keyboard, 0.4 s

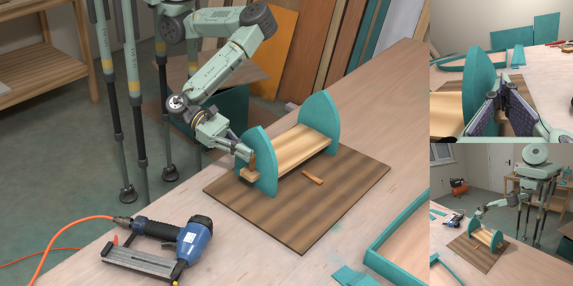R 83 748 971, 76 18 -63, -65 14 -74, 0. Base. Camera 884, 0 59 80, 100 0 0

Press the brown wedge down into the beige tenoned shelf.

> f10 w1
